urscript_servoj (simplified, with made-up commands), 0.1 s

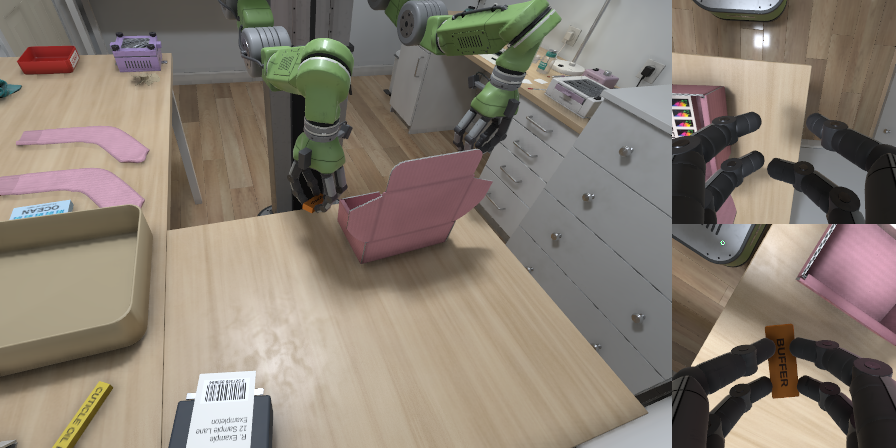R joints -6 -16 69 58 55 -143 27, 486 -161 109, 0 -1 -100, 83 56 -1, 10, tips 18 -14 144, 18 12 144, -18 18 145, -18 -18 145. L joints 4 -26 92 46 57 -144 -36, 472 226 161, 0 0 -100, -2 100 0, 35, tips 18 25 147, 18 -26 146, -18 -25 146, -18 -5 136. Torso joints 739. Base. Camera 972 -339 566, -63 30 -71, 35 93 8
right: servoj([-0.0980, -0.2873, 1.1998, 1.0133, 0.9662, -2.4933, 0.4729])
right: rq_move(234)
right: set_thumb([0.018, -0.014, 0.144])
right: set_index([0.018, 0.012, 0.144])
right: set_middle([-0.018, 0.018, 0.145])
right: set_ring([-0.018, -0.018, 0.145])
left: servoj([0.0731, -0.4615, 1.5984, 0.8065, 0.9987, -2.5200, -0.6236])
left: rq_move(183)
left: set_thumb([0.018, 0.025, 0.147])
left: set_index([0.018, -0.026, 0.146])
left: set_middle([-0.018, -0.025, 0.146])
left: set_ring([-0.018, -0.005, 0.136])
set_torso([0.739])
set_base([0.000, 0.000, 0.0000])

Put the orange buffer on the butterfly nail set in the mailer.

right: servoj([-0.2389, -0.1661, 1.1152, 0.9667, 0.9583, -2.4662, 0.2837])
right: rq_move(255)
right: set_thumb([0.018, -0.013, 0.143])
right: set_index([0.018, 0.008, 0.142])
right: set_middle([-0.018, 0.009, 0.142])
right: set_ring([-0.018, -0.008, 0.142])
left: servoj([0.0740, -0.4610, 1.5963, 0.8065, 0.9990, -2.5188, -0.6248])
left: set_index([0.018, -0.027, 0.146])
left: set_middle([-0.018, -0.024, 0.146])
